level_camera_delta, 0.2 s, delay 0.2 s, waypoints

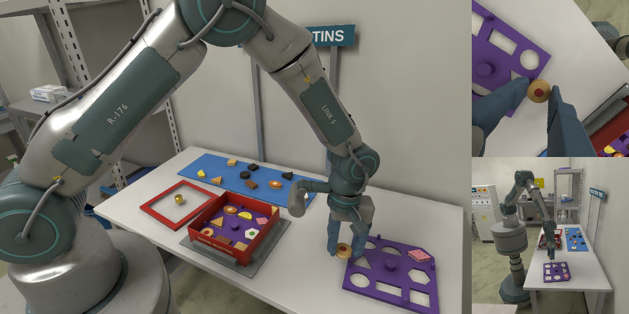R 177 547 502, -8 100 1, -98 -8 17, 39. Base. Camera 611, -5 48 88, 99 11 0

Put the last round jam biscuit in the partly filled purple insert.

R526510454500507500497 B499501500
